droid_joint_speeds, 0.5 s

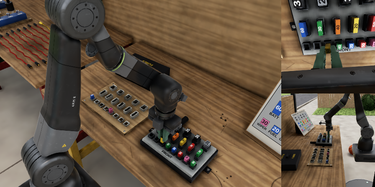R joints 10 29 105 0 46 -10, 431 -130 82, 0 0 -100, 0 -100 0, 11. Torso joints 449. Base. Camera -56 -493 795, 55 54 -64, 70 -72 -1

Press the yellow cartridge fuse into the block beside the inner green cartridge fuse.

[0.00, 0.05, 0.02, 0.00, -0.07, 0.00, 1.00, 0.000, 0.000, 0.000, 0.000]
